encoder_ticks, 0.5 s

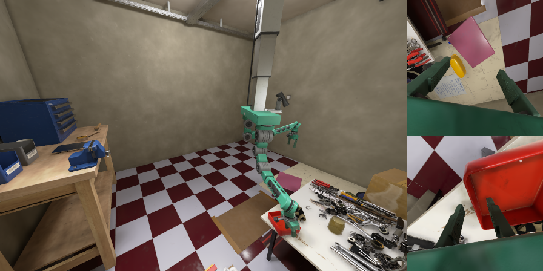R joints 89 -12 49 56 156 116 44, 72 -698 33, 26 4 -97, -16 99 0, 47. L joints -7 0 89 24 118 151 125, 518 169 301, 0 0 -100, 0 100 0, 104. Torso joints 49. Base. Camera -483 -1364 928, -3 95 -32, 100 3 0
3059,1910,2606,2684,3827,3369,2550,47,1964,2052,3064,2323,3387,3762,3471,104,49,0,0,2048

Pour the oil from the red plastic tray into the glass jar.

3059,1910,2606,2685,3826,3370,2551,5,1964,2052,3064,2323,3387,3762,3471,104,49,0,0,2048
